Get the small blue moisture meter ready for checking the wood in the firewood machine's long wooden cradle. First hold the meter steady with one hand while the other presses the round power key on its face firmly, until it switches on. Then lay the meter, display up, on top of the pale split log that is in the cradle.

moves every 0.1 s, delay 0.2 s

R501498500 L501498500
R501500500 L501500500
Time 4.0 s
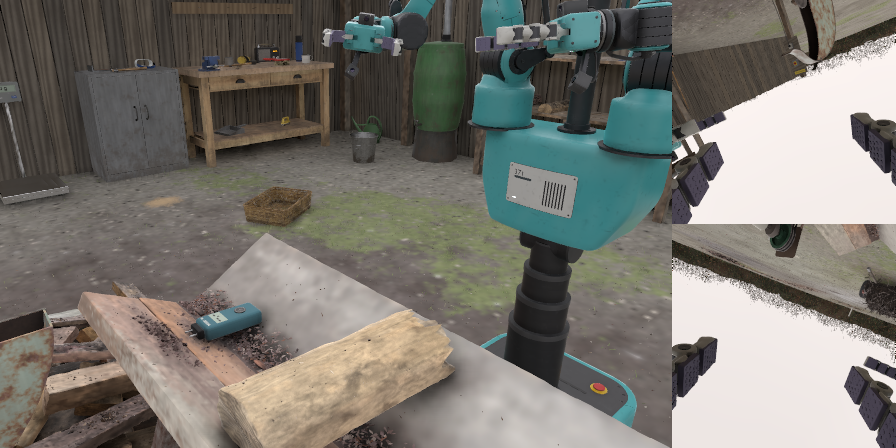C522 R518511501492507401599513493116e593439582 L565508461400507502497487401116e671435517

R501504501e499506500 L501504501e499506498
R501510501e499512500 L501510501e499512499
R501517501e500519500 L501517501e500519500
R501522500e498523499 L502522500e498523497
R501527500e494526498 L502528500e495525493
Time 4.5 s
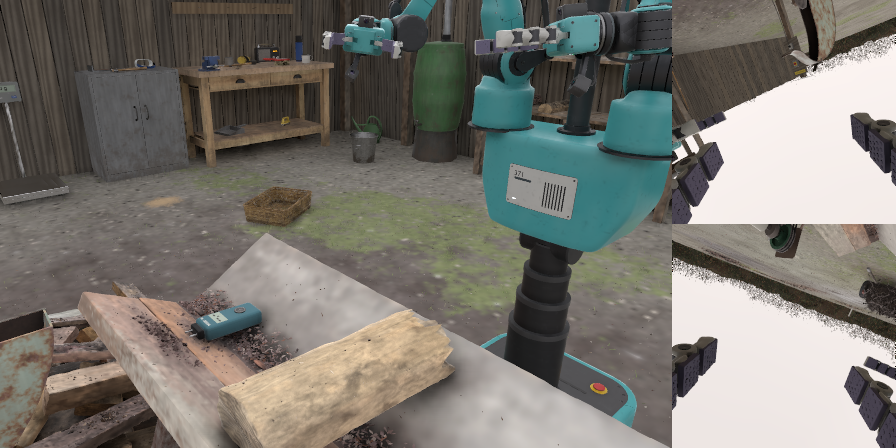C522 R518514501492507401599513493116e593442582 L565511461400507502497487401116e671439517

R501528500e495527498 L501528500e495525493
R501526501e497526499 L501525500e497525496
R501523501e499525500 L501523501e499525499
R502523501e500525500 L502523501e500525499
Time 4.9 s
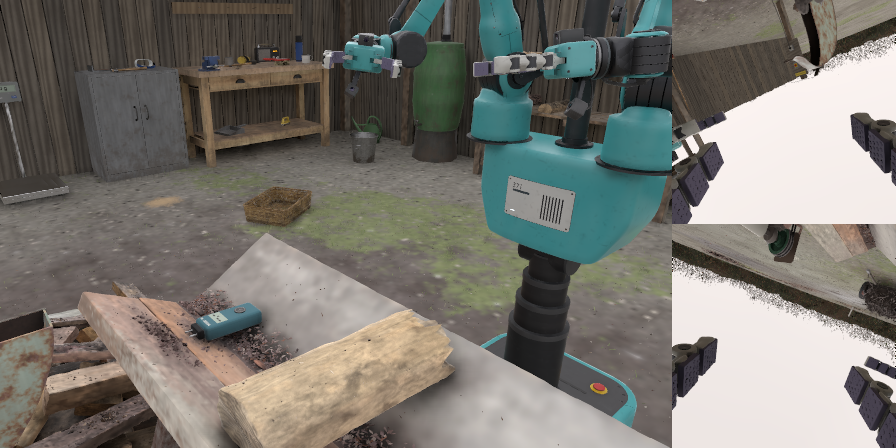C522 R518524501491507401599513492116e591451582 L565521461400507502497487401116e669447515

R502523501e499525499 L501524501e498525498
R501524500e498526499 L501525500e498525497
R500523500e499525500 L501523500e500525499
R501523500e498525499 L501523501e499525499
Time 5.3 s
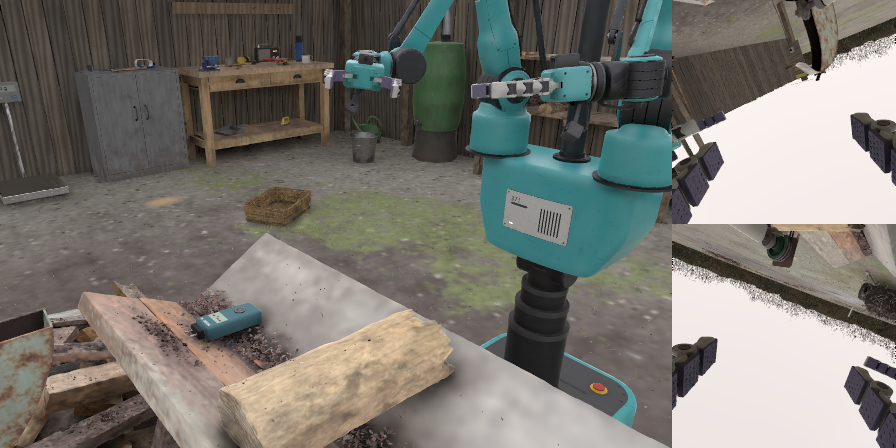C522 R518533501492507401599513493116e591460582 L565530461400507502497487401116e669456515

R501523501e498525499 L501523501e499525499
R502522501e500525500 L501522501e500525500
R501524500e499526500 L501523500e499525499
R501523500e499525500 L501523500e499525499
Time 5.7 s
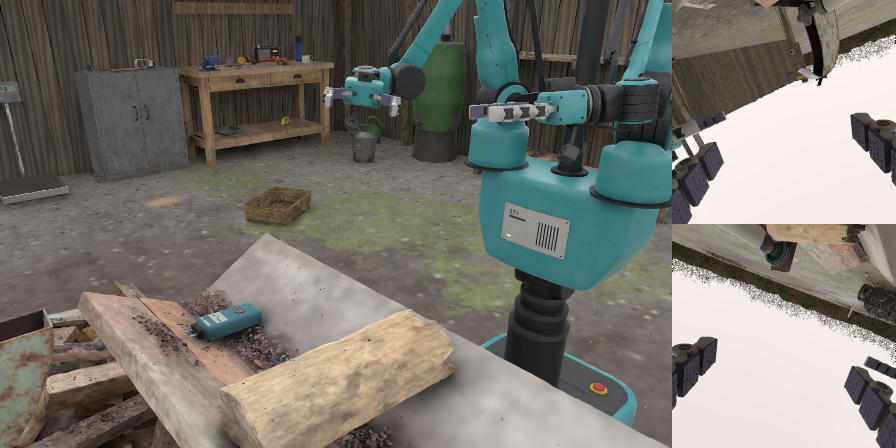C522 R518542501492507401599513493116e591469582 L565539461400507502497487401116e669465515

R501524500e498525499 L501524500e498525498
R501523501e499525500 L501523500e499525499
R501523501e499525500 L501523501e499525499
R501522501e500525500 L501522501e500525500
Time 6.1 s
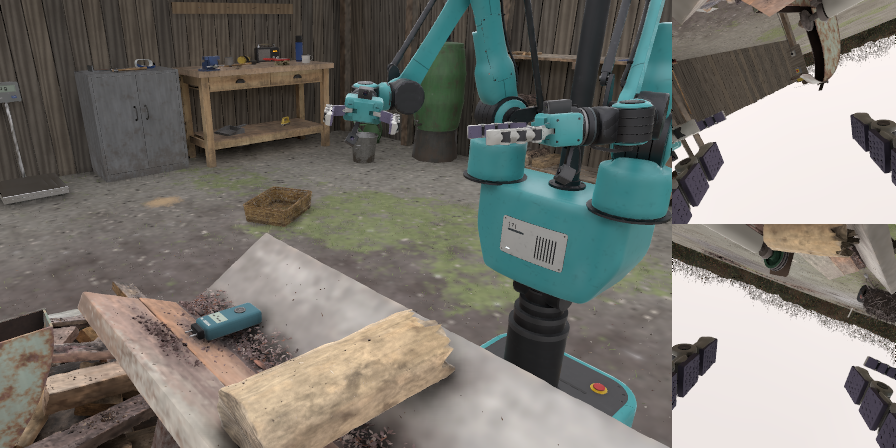C522 R518551501492507401599513493116e591478582 L565548461400507502497487401116e669474515

R501520500e502524500 L501520501e502525503
R501516500e506522501 L501516500e505524507
R501509500e505515501 L502510501e504517505
hold
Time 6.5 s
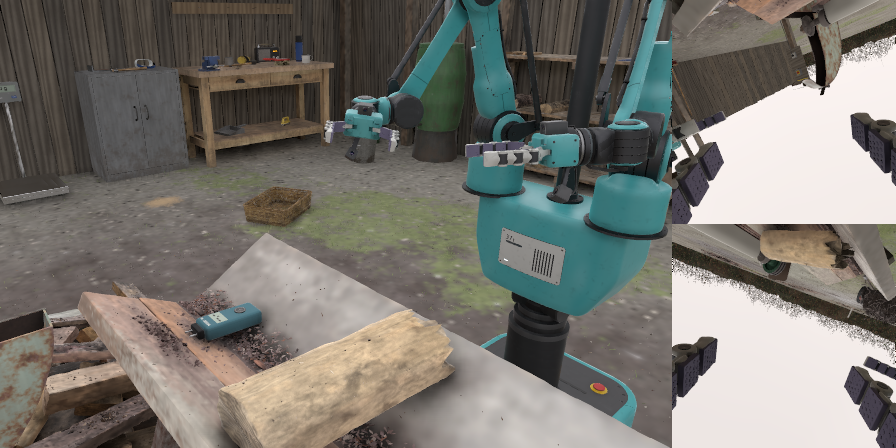C522 R518559501492507401599513493116e592487582 L565556461400507502497487401116e670483517

hold
L501499500
hold
hold
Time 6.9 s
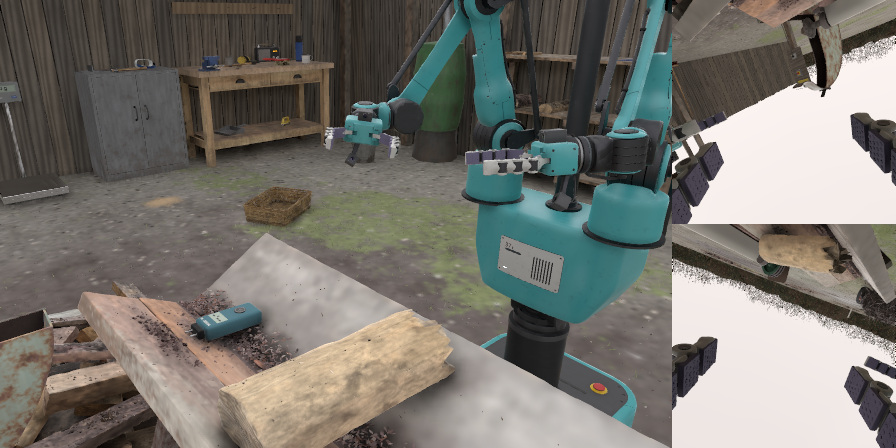C522 R518560501492507401599513493116e593489582 L565558462400507502497487401116e671485518

R501499501
R500501500502500502500 L498500500499500500466
R495504496507499505500 L490504500496502499500
R490508492512498509461 L482508499492503498460
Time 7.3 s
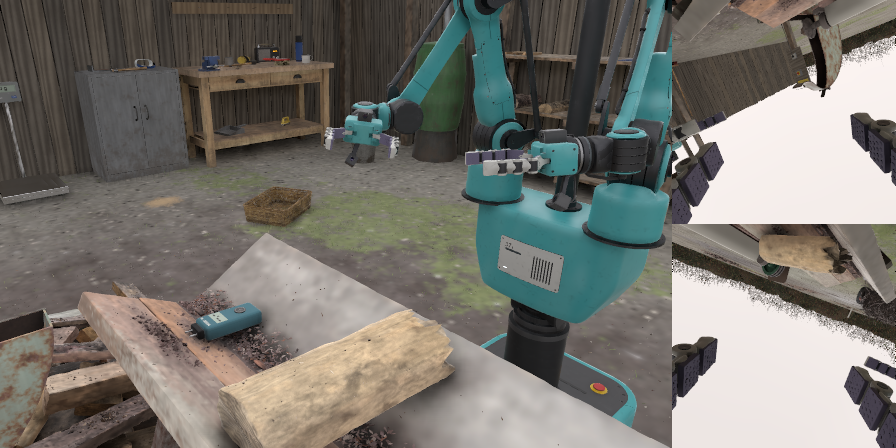C522 R518561501492507401599513493116e593489582 L565558461400507502497487401116e671485518

R485512488518497514500 L474512498489504497460
R481515485522496517500 L469515498487505496460
R478517482525495520500 L464516498485506495460
R475519480526494522500 L460518497484506494460
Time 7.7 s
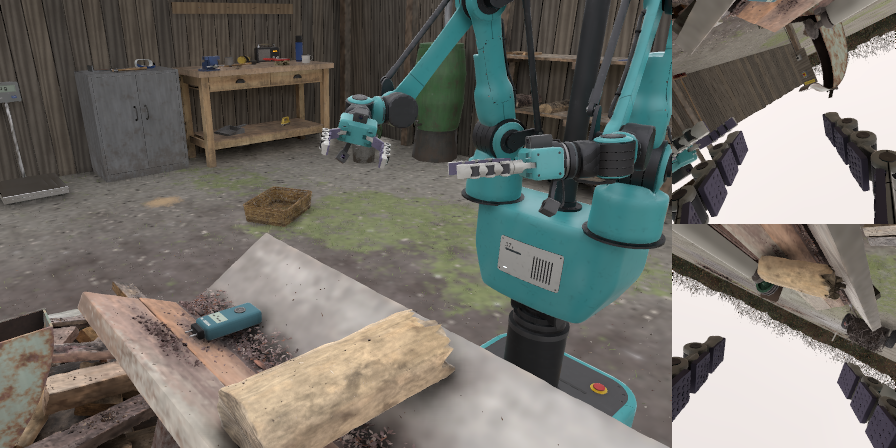C522 R513565497492525404596529500083e595488582 L556562461401511505493475403064e665486510

R473520479526492523500 L455519497483507494460
R471520479526490524500 L453520497482507494471
R470520478526489524500 L452520497482507494500
R469520477525488523500 L452520497482507494500
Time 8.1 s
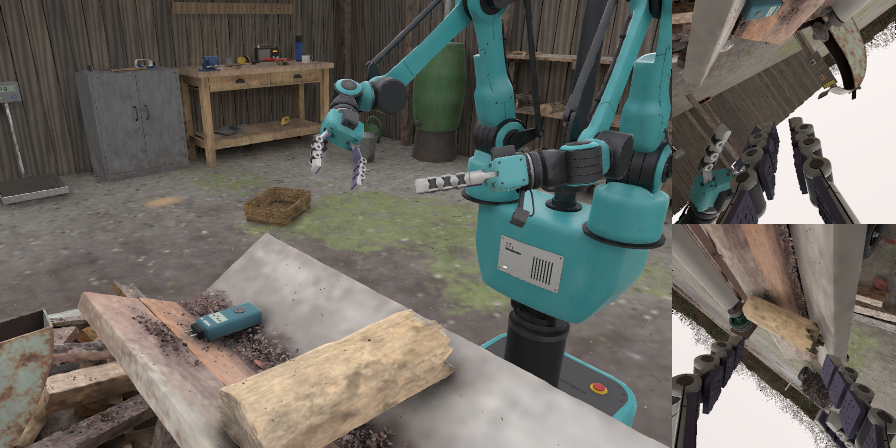C522 R503573489491553415583551522077e593489578 L541569459402519510482456412002e654488502

R469520476525486523500 L452519496482507494500
R467521475524485523500 L452519496481507494500
R466522474523484523500 L453520496481507494500
R466522474523483522500 L453520496481507494500
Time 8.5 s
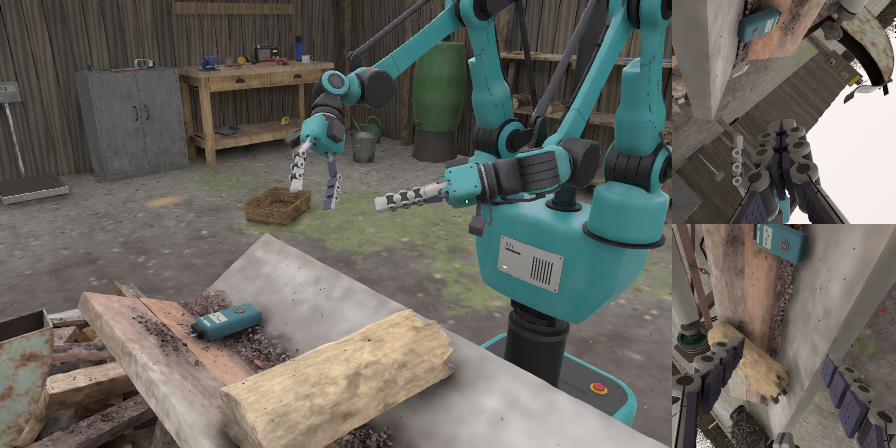C522 R491581480485573433560560553077e585493570 L523577458405529513471440426000e643493496

R466523474522481522500 L453520496481507494500
R465523473522480521500 L453521496480507494500
R464524473521478521500 L453521497480507494500
R465524473520477520500 L454522497479508494500
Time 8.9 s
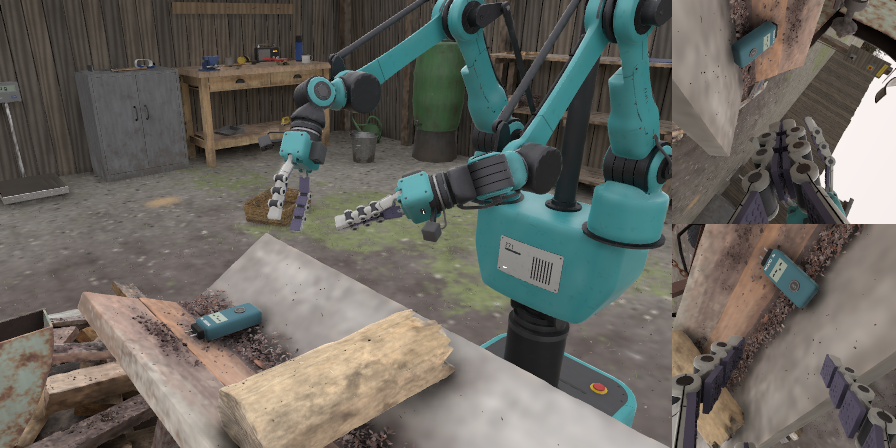C522 R479590471478584451528554579077e575501559 L505585456409539513460427445000e631499492

R465525473520476519500 L457522496479508493500
R466525474519475518500 L460521497479508493500
R468526475517475517500 L465520497480507494500
R472526477515475515500 L470518498482506495500
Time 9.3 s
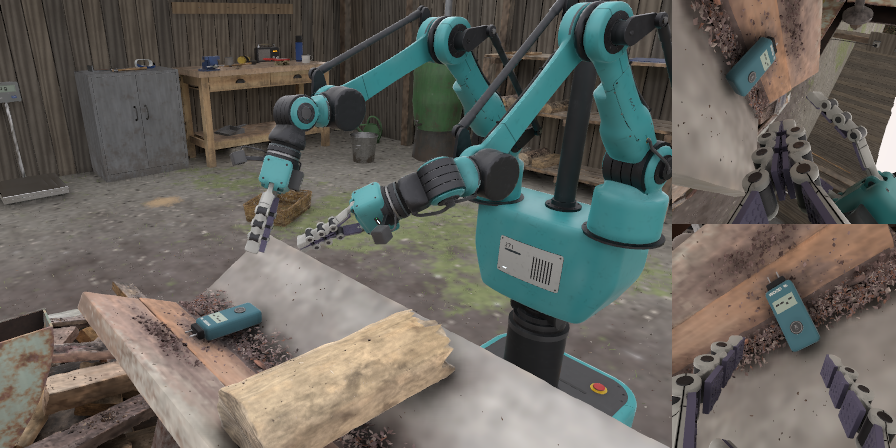C522 R467598462471588464496537593077e568510550 L491593455413548511451420466000e623505490

R476524480513476513500 L476516499483506495500
R480521483512477511500 L480514499485505495500
R484519488510479509500 L485513499486505496500
R488516491507482507500 L488511500488504497500
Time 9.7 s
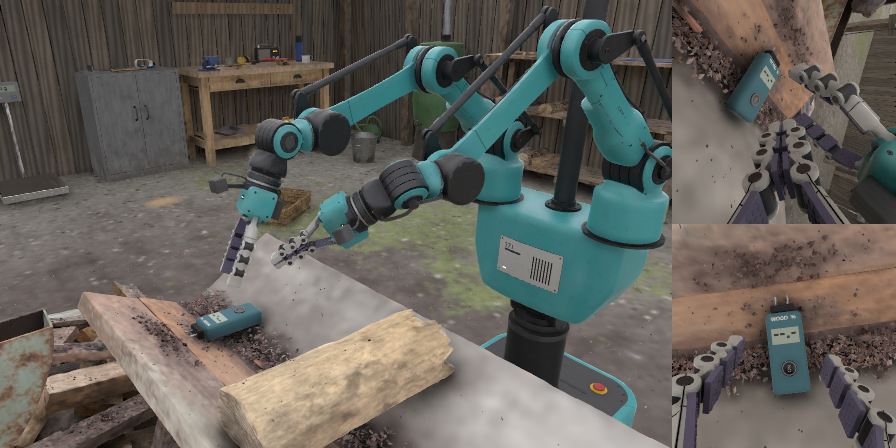C522 R456608453465589471459513590077e558528539 L479601454418557506442419492000e613513490

R492514494505485505500 L491509500490504497500
R495510496504488504500 L494506500493503498500
L497503500496501499500
R500500499
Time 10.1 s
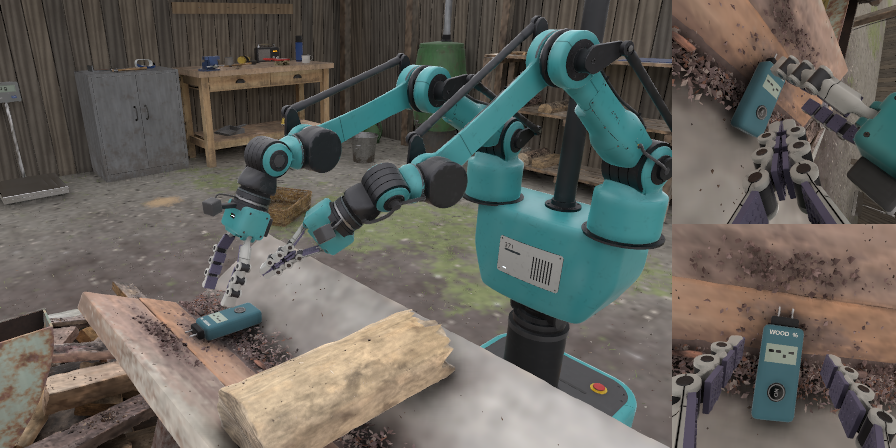C522 R452614450464589471440503580077e555536537 L475605454421561503439421505000e609517490

hold
hold
hold
hold
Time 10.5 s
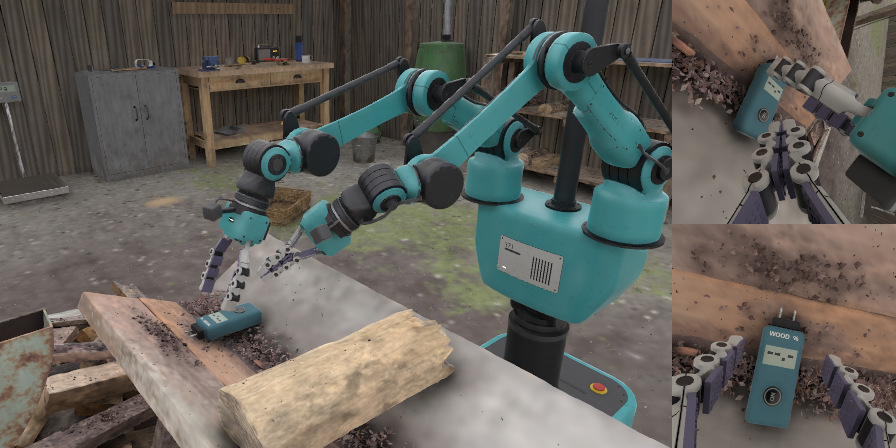C522 R452615450464589471439501579077e555537536 L474605454421561502439421506000e609517490

hold
R502497500 L502497501
R502496500
hold
L501497500
L501498500
hold
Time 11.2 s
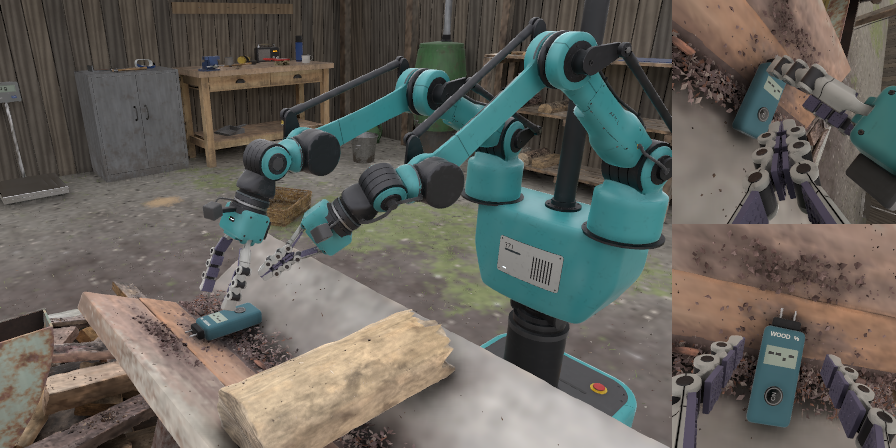C522 R452614450464589471439501579077e555536536 L475605454421561502439421506000e609517491

hold
R498505499 L496503504500501500500
R495514497500500499500 L488509508499502500500
R492521495 L481516511499503499500
R492523494 L478520510
R493520494500499499500 L481520507
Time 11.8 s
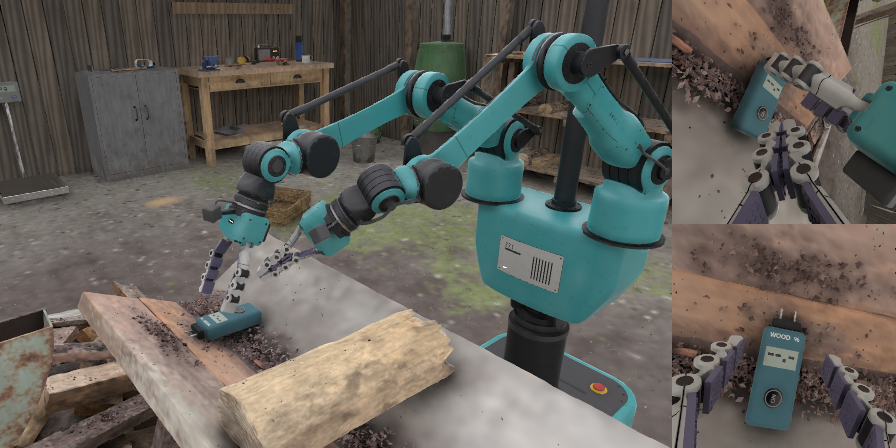C522 R451616449464589471439502579077e554539536 L473606455421561502439421507000e608518491

R495517495 L485518503500501500500
R495513497 L488515500
R496511497 L491512498
R498506498 L494508498
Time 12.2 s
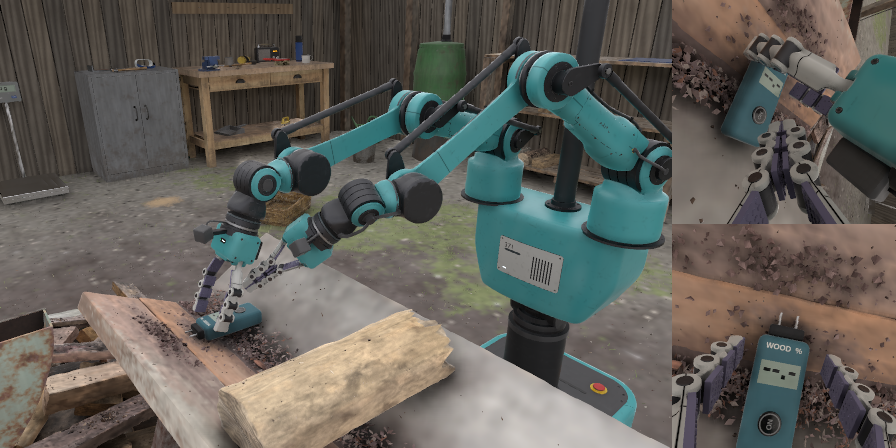C522 R448625447466589471438502578077e551551533 L465615458422562504438422509000e601528490

L498503499
hold
R502498501500500500460
R502498501500500500460
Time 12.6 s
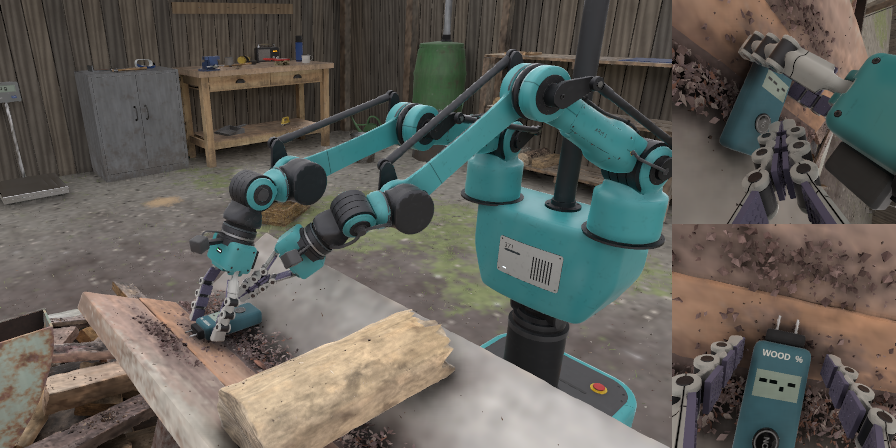C522 R447628446466589470438502578077e550555533 L463618457422562504438422509000e599531489

R501499501500500500460
R501498500500500500460
R501498500500500500490
R501498500500500500490
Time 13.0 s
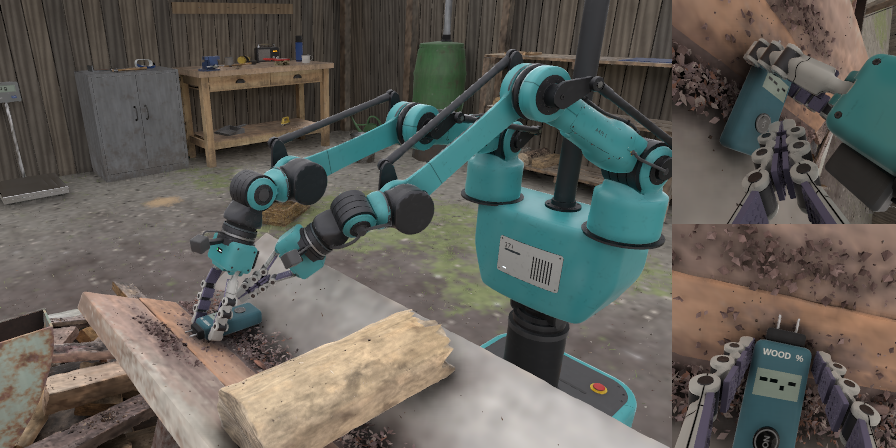C522 R447628446466589470438503578051e550555533 L463618457422562504438422509000e599531489

R501498500500500500490
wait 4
L498504499
L496509497500501500500
L495511496
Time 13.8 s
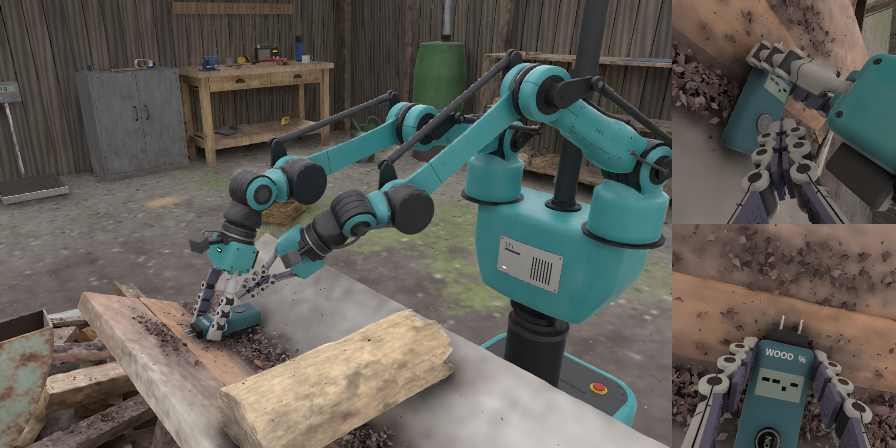C522 R447628446466589470438503578051e550555533 L463618457422562504438422509000e599531489

L497510497
L499507499
L500505500
hold
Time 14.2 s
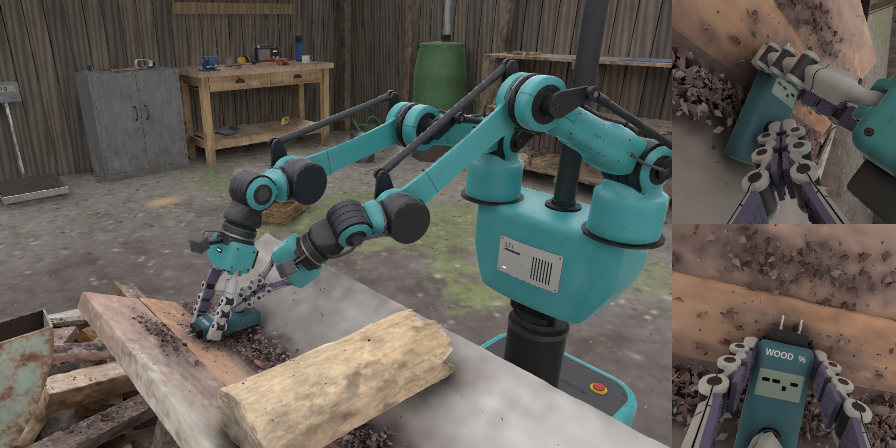C522 R447628446466589470438503578051e550555533 L461623456422562505438422510000e597536488

hold
hold
L509487503
R502498501500500499525 L518473506
L530460508
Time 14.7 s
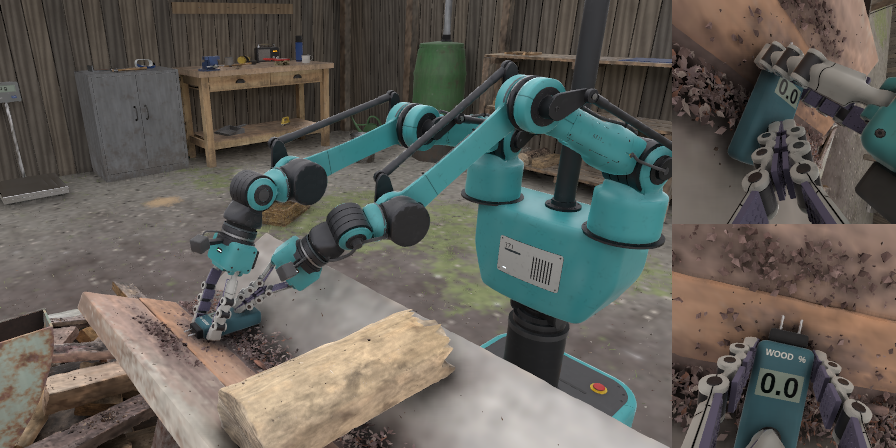C522 R447628446466589470438502578051e550555533 L461623456422562505439422510000e597535488

L538455506
L544455502500500499500
R502498501 L546457497500500498500
R509499506500501501500 L548460490499499497500
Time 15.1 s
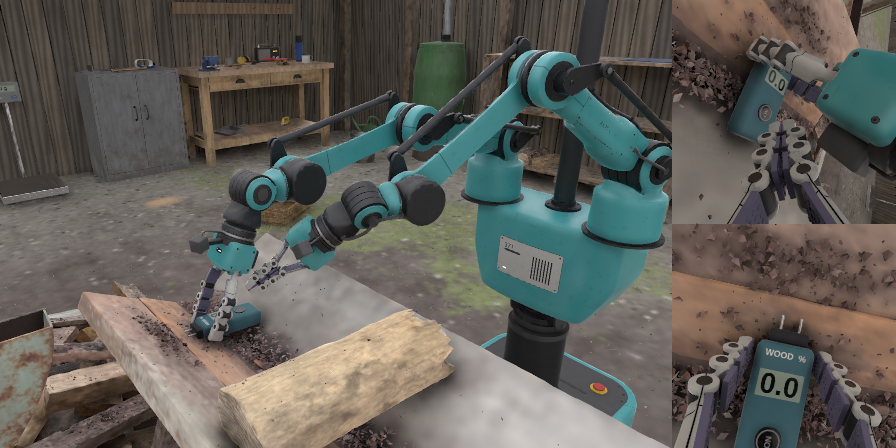C522 R447628446467590470438503578077e550555533 L471610458422562504438422510000e608518491

R517499513 L549463483499498496500
R523499517499501502500 L550465478498498494500
R524498519 L550468474498498493500
R522499517 L549470472498498493500
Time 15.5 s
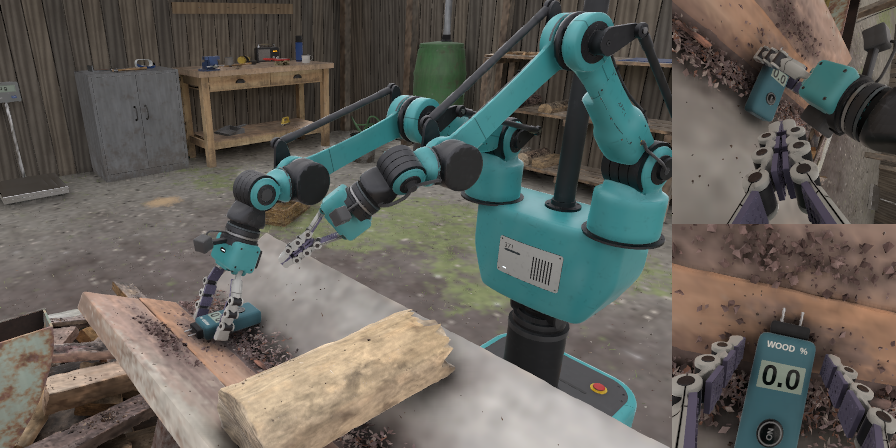C522 R450628449466589470439503579076e553544535 L488597455424565502435425510000e622505493

R519499515500500500500 L549472470498497493500
R515499512 L548473470497497492500
R512499509500500501500 L545474472497497492500
R507499506 L540476475498498493500
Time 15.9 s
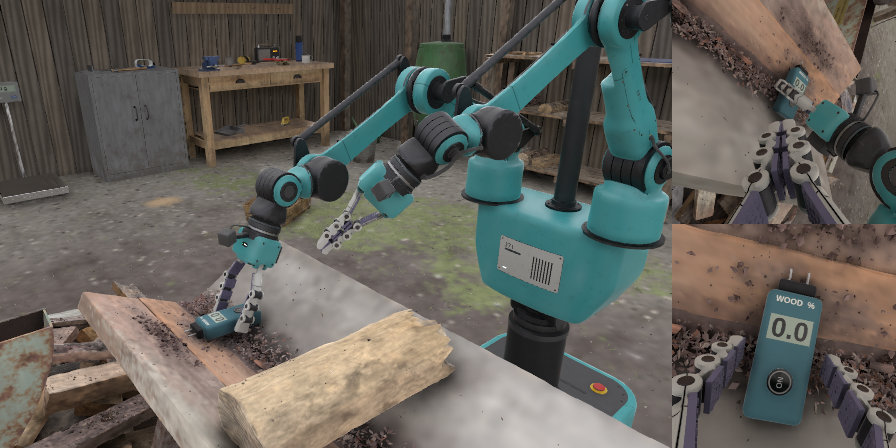C522 R457628454464588470439503579076e555535537 L504587446430571499429430510000e631498495

L536479478498498494500
L530483481498498496500
L524486486498498497500
L515491491499499498500
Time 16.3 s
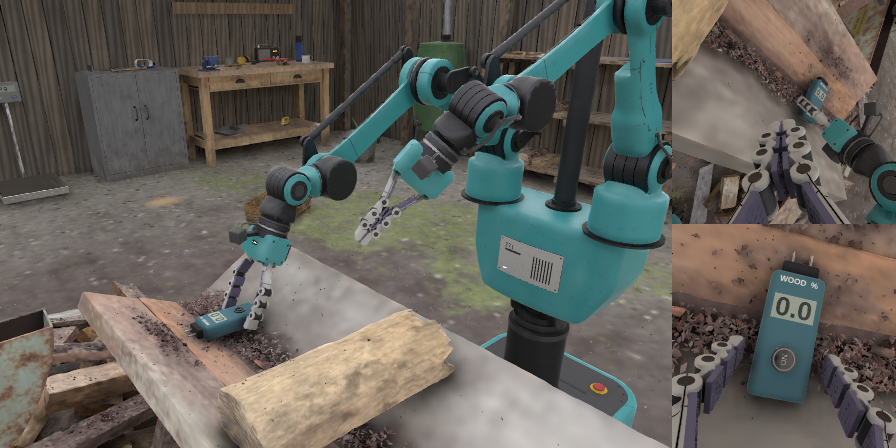C522 R460629456464588469439502579076e557531538 L520578436437577495423437509000e642493497

R501498500
hold
R501498500500500500460
R501498501500500500460
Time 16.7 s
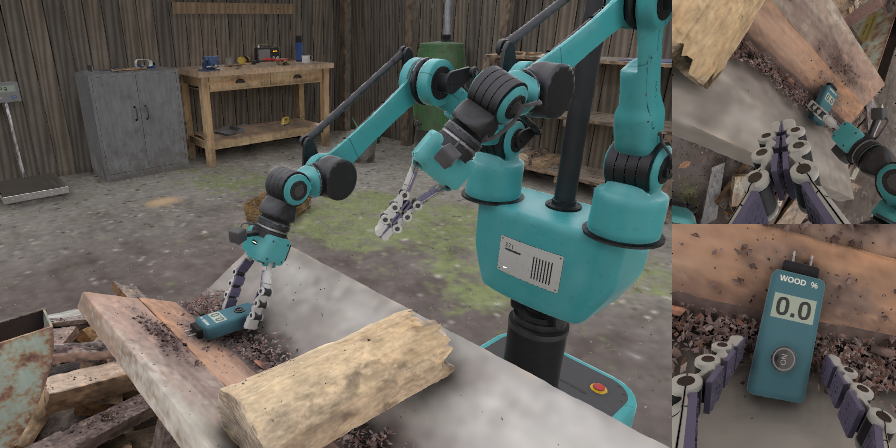C522 R460629456464588470439502579076e557531538 L525576432439579493421439509000e644492498

R501498501500500500460
R500498501500500500460
R500498501500501500490
R500498500500501500490
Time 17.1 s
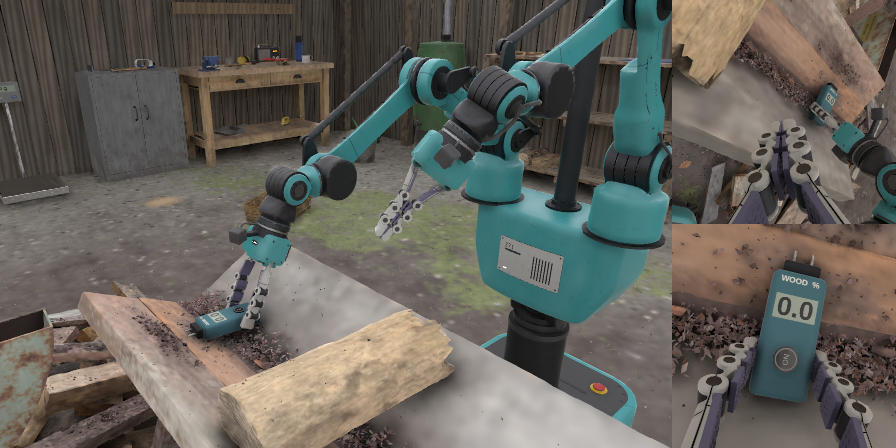C522 R460629456464588470439502579051e557531538 L525576432439579493421439509000e644492498

R501498500500500500490
hold
hold
hold
